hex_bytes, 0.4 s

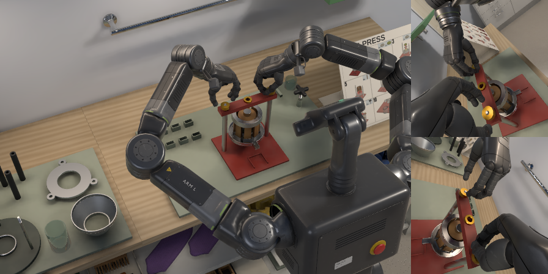R 183 1205 1279, -1 100 -1, -97 0 24, 0, tips 25 51 118, 20 56 124, 6 59 124, -10 43 56, -22 42 51. L 44 1180 1220, 0 100 0, -86 0 -51, 40, tips 15 -19 124, 24 -74 125, 6 -75 125, -10 -40 66, -22 -39 59. Base. Camera 1434, -1 74 67, 100 1 0

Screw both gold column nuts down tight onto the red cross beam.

7EC7F87FD8087F2763FFF7E37478688168798318068778367FD7F38168017F480D8048017FE800800800943800800800800800800800800800800800800800800800800800800
